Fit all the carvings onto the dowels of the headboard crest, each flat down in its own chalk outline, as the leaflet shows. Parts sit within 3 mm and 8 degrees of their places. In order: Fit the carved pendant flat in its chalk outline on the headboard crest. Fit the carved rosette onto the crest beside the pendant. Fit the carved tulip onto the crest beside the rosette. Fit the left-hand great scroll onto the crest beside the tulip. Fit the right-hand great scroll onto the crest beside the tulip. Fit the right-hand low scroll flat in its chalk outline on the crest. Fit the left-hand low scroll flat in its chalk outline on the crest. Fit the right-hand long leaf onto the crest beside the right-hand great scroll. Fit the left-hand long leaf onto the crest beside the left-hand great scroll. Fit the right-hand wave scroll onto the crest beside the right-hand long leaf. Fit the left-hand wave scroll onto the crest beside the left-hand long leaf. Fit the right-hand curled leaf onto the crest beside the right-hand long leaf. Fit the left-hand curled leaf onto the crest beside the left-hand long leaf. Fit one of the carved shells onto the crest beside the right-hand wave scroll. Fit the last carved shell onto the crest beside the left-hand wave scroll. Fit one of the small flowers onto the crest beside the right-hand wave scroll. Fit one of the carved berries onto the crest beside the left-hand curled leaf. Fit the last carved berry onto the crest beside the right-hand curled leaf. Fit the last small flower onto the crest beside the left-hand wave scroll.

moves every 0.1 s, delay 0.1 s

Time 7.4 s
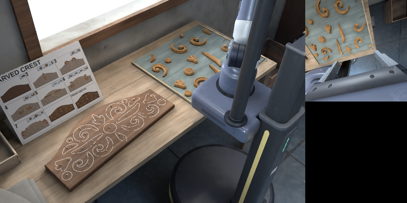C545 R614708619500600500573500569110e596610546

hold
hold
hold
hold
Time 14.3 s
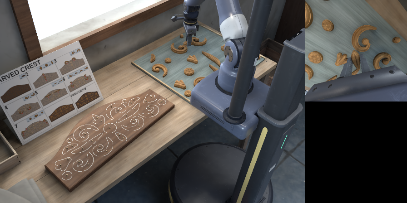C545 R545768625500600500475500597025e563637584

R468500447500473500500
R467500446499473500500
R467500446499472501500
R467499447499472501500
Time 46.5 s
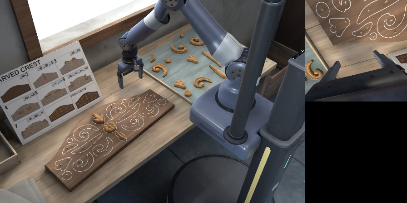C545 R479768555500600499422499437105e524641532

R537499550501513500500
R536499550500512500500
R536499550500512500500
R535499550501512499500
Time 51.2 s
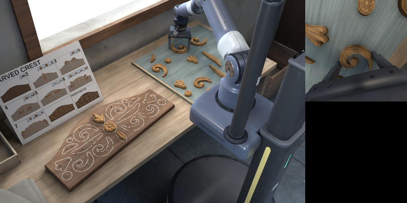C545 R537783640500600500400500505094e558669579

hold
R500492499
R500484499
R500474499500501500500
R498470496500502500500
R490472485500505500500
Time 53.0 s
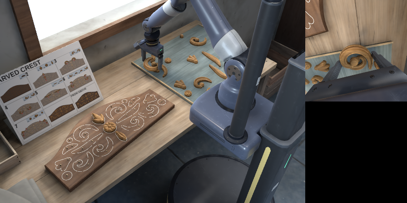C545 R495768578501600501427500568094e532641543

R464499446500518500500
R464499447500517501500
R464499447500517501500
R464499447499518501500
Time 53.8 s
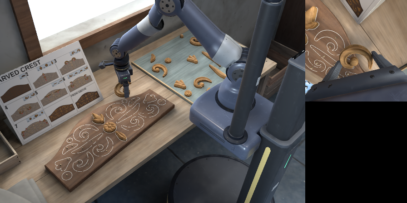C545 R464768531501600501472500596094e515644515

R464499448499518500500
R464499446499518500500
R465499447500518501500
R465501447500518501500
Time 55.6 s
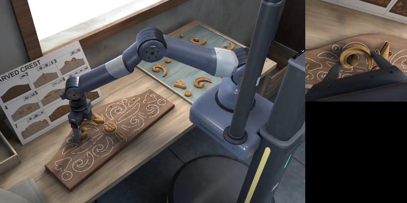C545 R430773480500600500530500595094e501668488

hold
R501500500
R501502500
R501504500500500501500
R500505500
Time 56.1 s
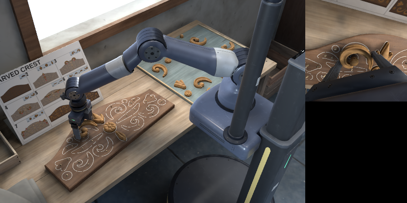C545 R430774480500600500530500595094e501668488

R501505500
R501504500
R501504500
R501505500
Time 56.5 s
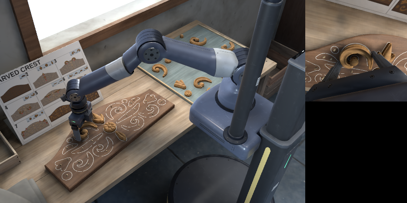C545 R430776480500600500530500595094e500670488

R501505501
R501504501
R501503500
hold
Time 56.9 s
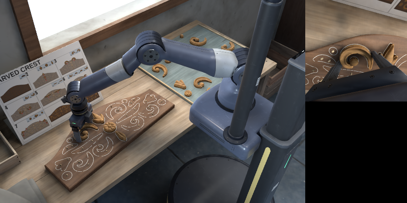C545 R430778480499600500530500595094e500672488

hold
R501499500
hold
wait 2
R501499500500500500510
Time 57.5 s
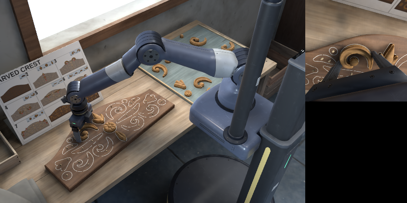C545 R430778480500600500530500595094e500672488

R501499500500500500504
hold
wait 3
R501495500
R501489501
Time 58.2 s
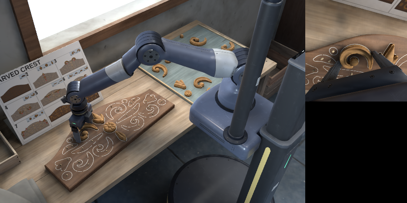C545 R430778480500600500530500595098e500671488

R502482501
R504477504500500501474
R512480514
R521486526500501500500
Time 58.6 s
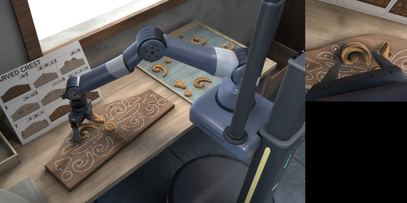C545 R431771481499600500530500595094e503663490

R531492539
R538497547500501500500
R541499551500502499500
R541499552500502499500
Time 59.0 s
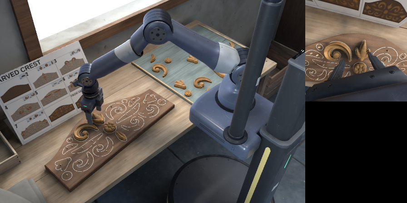C545 R444768499499600500531501595072e509651500

R541499552500502500500
R541500550
R541500550500501500500
R540499551500502499500
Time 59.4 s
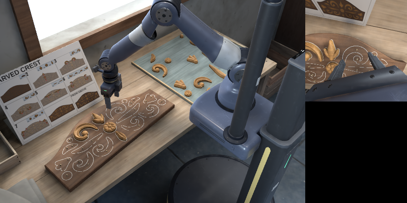C545 R461768522499600499534501594072e516643514

R540499552
R541499552501501500500
R541499551501502500500
R541499550
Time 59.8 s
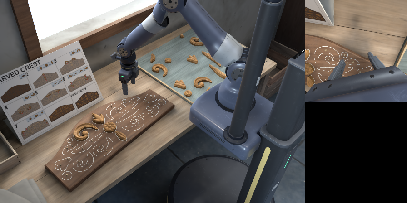C545 R478768545499600500536501593072e524639528

R541500550500502500500
R541500551
R540499552501501499500
R541499552501502499500
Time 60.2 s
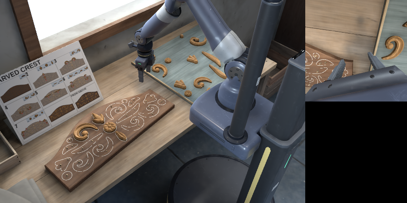C545 R496768567499600499538501592072e534638541

R541499551
R541499551500502500500
R541499550
R540500550501502500500
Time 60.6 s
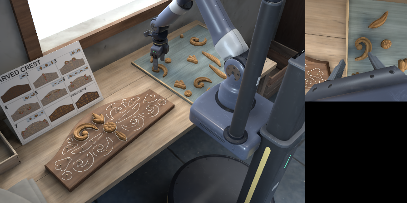C545 R513768590499600499541501591072e545640554

R540500551
R540499550500501499500
R541499551500502499500
R540499551
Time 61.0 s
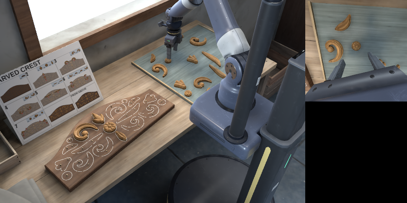C545 R530768613500600499543501590072e556646565

R541499551501502500500
R540500549
R540502550501502500500
R539504550
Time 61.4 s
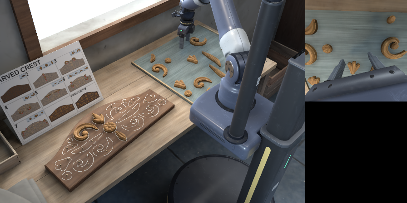C545 R547768636500600499545501589072e566656575

R536507545500501500500
R530509537500501500500
R520508524501501499500
R510505511
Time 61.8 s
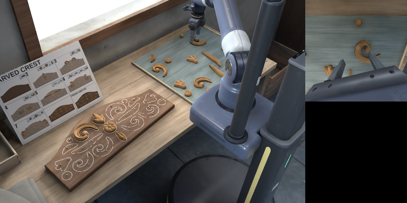C545 R561772654500600499547501588072e574670583

R503502504
hold
hold
hold
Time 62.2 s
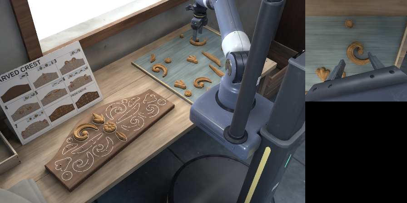C545 R563773656500600500547500588072e574672584

hold
R500499498
R500499497
hold
hold
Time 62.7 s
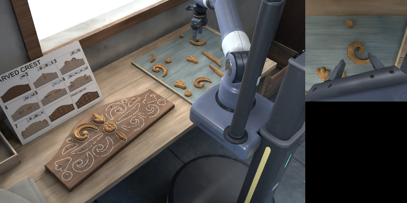C545 R563773656501600500547500588072e574672583

hold
R499509500500501501500
R498518501501502501500
R498520501
R499515501
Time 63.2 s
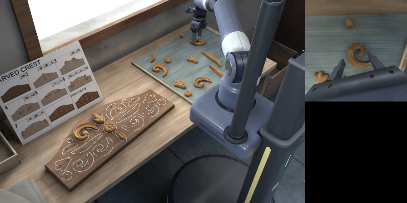C545 R562779656500600500548500588072e574676585

R500511499
R501506499
hold
hold
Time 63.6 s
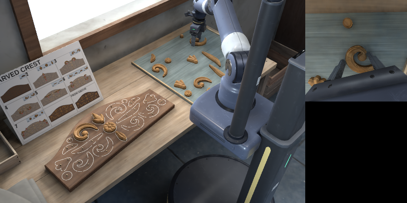C545 R562783656500600500548500588072e573679585

R500499499500500500460
R500499499500500500460
R500499499500500500460
R500498499500500500490
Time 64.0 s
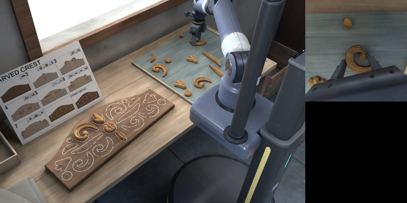C545 R562783656500600500548500588062e573679585

R500498499500500500490
R500499500500500500490
hold
hold
hold
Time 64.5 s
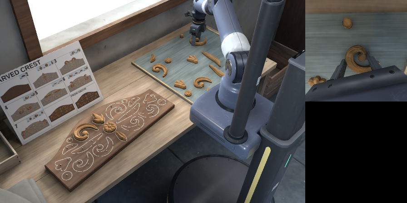C545 R562783657500600500548500588062e573679585

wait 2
R501491499
R500483498
R500474498
R498470495500501500500
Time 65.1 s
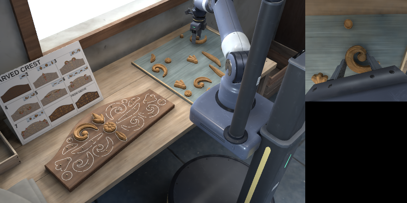C545 R562777656500600500548500588062e574674584

R490473486500507500500
R481481473500513500500
R472490462500518500500
R465495453500522500500
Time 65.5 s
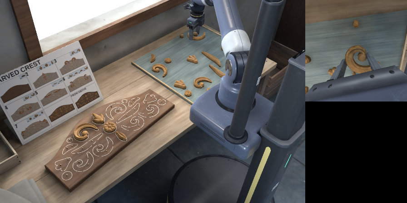C545 R554768646500600501563500578062e569660578

R462499449500525500500
R463499449500525500500
R463499449499525500500
R463499450499525500500
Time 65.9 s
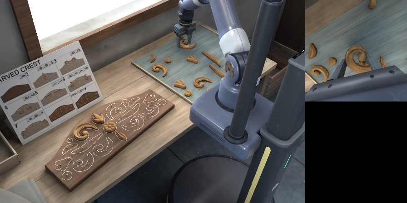C545 R538768624500600501587499549062e559648568

R462500449500525500500
R462499449500525500500
R463499449500525501500
R463499450500525501500
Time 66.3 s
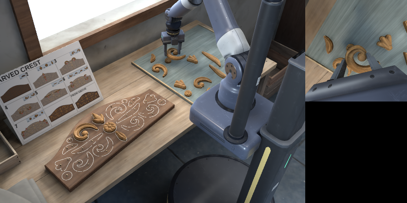C545 R521768601500600501599499513062e549641558

R464499450499525500500
R462499449499526500500
R463500450500525501500
R463500450500525501500
